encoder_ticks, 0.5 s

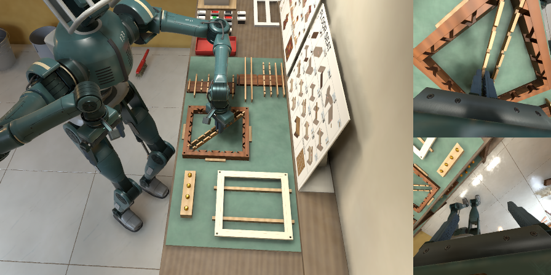R joints 127 66 -96 113 -65 109 -129, 360 -298 1188, 0 0 -100, 0 -100 0, 110. L joints 79 32 -90 92 -100 85 -45, 481 129 908, 0 1 -100, -96 27 1, 5. Torso joints 430. Base. Camera 972 -673 2057, -35 51 -79, 84 55 -2
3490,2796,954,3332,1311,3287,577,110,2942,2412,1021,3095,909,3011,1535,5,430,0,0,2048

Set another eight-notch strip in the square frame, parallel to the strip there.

3490,2796,954,3332,1312,3287,577,110,2939,2408,1020,3087,906,3007,1534,0,430,0,0,2048
